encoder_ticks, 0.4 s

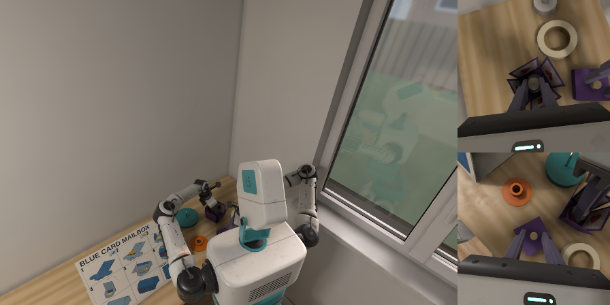R joints 115 39 -126 128 -100 44 34, 398 -84 52, 21 31 -93, 82 -57 0, 44. L joints 97 3 -113 62 -61 54 -32, 557 -83 48, 6 -38 -92, -99 -15 0, 30. Torso joints 330. Base. Camera -413 394 1218, 72 -40 -57, -44 -90 7
3352,2495,610,3500,906,2546,2440,44,3154,2086,760,2758,1359,2659,1686,30,330,0,0,2048

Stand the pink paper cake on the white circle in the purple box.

3323,2498,618,3495,878,2551,2448,44,3150,2086,758,2757,1357,2655,1686,29,330,0,0,2048
